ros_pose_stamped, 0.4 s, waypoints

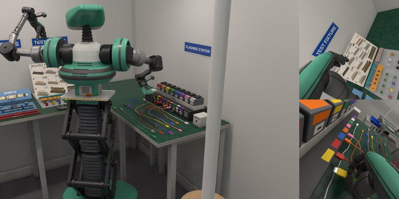R 425 -329 28, -1 -12 -99, -80 -59 8, 0, tips 17 40 107, 21 54 108, 7 45 64, -10 42 57, -22 42 51. L 371 467 510, 0 0 -100, -100 0 0, 96, tips 15 12 123, 21 -106 124, 4 -106 125, -13 -107 122, -28 -104 102. Base. Camera -1636 -569 763, 94 12 -32, 12 -99 0
right_pose: {position: {x: 0.4249, y: -0.3285, z: 0.0284}, orientation: {x: 0.893, y: -0.446, z: 0.024, w: 0.057}}
right_gripper: {position: 0.0000}
right_thumb: {thumb_x: 0.0167, thumb_y: 0.0399, thumb_z: 0.1066}
right_index: {index_x: 0.0205, index_y: 0.0539, index_z: 0.1085}
right_middle: {middle_x: 0.0067, middle_y: 0.0446, middle_z: 0.0644}
right_ring: {ring_x: -0.0101, ring_y: 0.0421, ring_z: 0.0569}
right_little: {little_x: -0.0220, little_y: 0.0416, little_z: 0.0515}
left_pose: {position: {x: 0.3708, y: 0.4671, z: 0.5097}, orientation: {x: 0.707, y: -0.707, z: -0.001, w: 0.001}}
left_gripper: {position: 0.0960}
left_thumb: {thumb_x: 0.0150, thumb_y: 0.0120, thumb_z: 0.1231}
left_index: {index_x: 0.0211, index_y: -0.1057, index_z: 0.1242}
left_middle: {middle_x: 0.0039, middle_y: -0.1062, middle_z: 0.1253}
left_ring: {ring_x: -0.0126, ring_y: -0.1069, ring_z: 0.1215}
left_little: {little_x: -0.0281, little_y: -0.1044, little_z: 0.1022}
base: {forward: 0.0000, left: 0.0000, turn_left: 0.000}

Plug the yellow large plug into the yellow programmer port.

right_pose: {position: {x: 0.4338, y: -0.3391, z: 0.0292}, orientation: {x: 0.892, y: -0.448, z: 0.045, w: 0.030}}
right_gripper: {position: 0.0002}
right_thumb: {thumb_x: 0.0186, thumb_y: 0.0517, thumb_z: 0.0995}
right_index: {index_x: 0.0208, index_y: 0.0428, index_z: 0.1012}
right_middle: {middle_x: 0.0067, middle_y: 0.0447, middle_z: 0.0626}
right_ring: {ring_x: -0.0101, ring_y: 0.0432, ring_z: 0.0561}
right_little: {little_x: -0.0217, little_y: 0.0417, little_z: 0.0514}
left_pose: {position: {x: 0.3706, y: 0.4671, z: 0.5098}, orientation: {x: 0.707, y: -0.707, z: -0.001, w: 0.001}}
